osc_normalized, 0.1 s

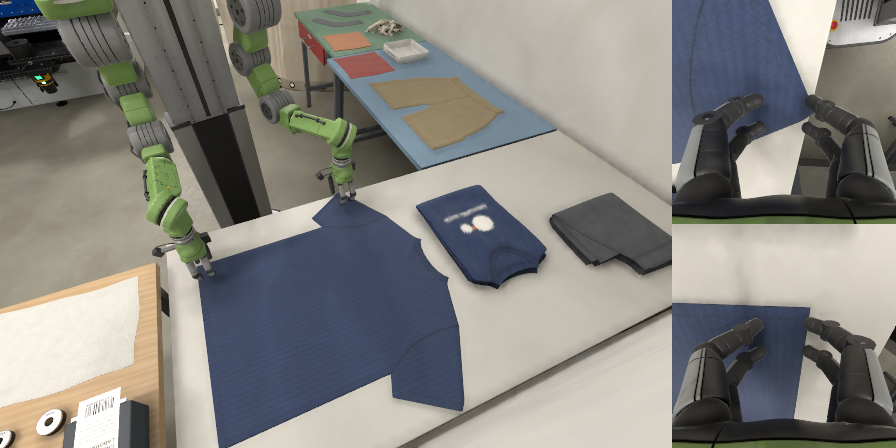R 430 -228 35, 0 0 -100, -99 13 0, 45, tips 18 -31 147, 18 30 146, -18 30 146, -18 -31 146. L 407 275 39, 0 0 -100, -99 12 0, 45, tips 18 31 147, 18 -31 147, -18 -31 147, -18 31 147. Base. Camera 1043 -143 817, -53 33 -78, 54 84 -1

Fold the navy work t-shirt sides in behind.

[0.007, -0.001, -0.017, 0.003, 0.014, -0.022, 0.28, 0.000, 0.000, 0.000, 0.000, 0.000, 0.000, 0.000, 0.000, 0.000, 0.000, 0.000, 0.000, 0.009, -0.003, -0.021, -0.003, 0.008, -0.027, 0.27, 0.000, 0.000, 0.000, 0.000, 0.000, 0.000, 0.000, 0.000, 0.000, 0.000, 0.000, 0.000, 0.000, 0.000, 0.000]
